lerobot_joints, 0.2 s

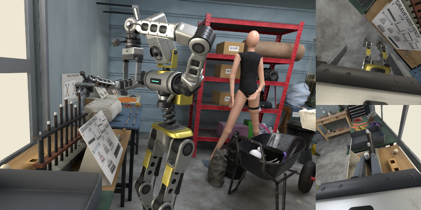R joints 16 73 -11 107 -54 46 -54, 475 -263 369, 52 78 -34, 83 -55 0, 15. L joints 145 44 -113 105 131 -98 56, 357 188 505, 0 0 -100, 0 -100 0, 110. Torso joints 466. Base. Camera 733 966 541, -55 -82 -17, -83 55 7
{"right_j1.pos": 15.6, "right_j2.pos": 73.0, "right_j3.pos": -11.1, "right_j4.pos": 107.4, "right_j5.pos": -53.9, "right_j6.pos": 46.4, "right_j7.pos": -53.8, "right_grip.pos": 13, "left_j1.pos": 145.4, "left_j2.pos": 43.7, "left_j3.pos": -113.4, "left_j4.pos": 105.1, "left_j5.pos": 131.2, "left_j6.pos": -97.5, "left_j7.pos": 55.9, "left_grip.pos": 100, "t1.pos": 466.2, "forward.pos": 0.0, "left.pos": 0.0, "turn_left.pos": 0.0}

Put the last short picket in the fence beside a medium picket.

{"right_j1.pos": 11.1, "right_j2.pos": 70.3, "right_j3.pos": -11.4, "right_j4.pos": 106.0, "right_j5.pos": -54.2, "right_j6.pos": 45.1, "right_j7.pos": -58.8, "right_grip.pos": 0, "left_j1.pos": 145.4, "left_j2.pos": 43.7, "left_j3.pos": -113.4, "left_j4.pos": 105.1, "left_j5.pos": 131.2, "left_j6.pos": -97.5, "left_j7.pos": 55.9, "left_grip.pos": 100, "t1.pos": 466.2, "forward.pos": 0.0, "left.pos": 0.0, "turn_left.pos": 0.0}
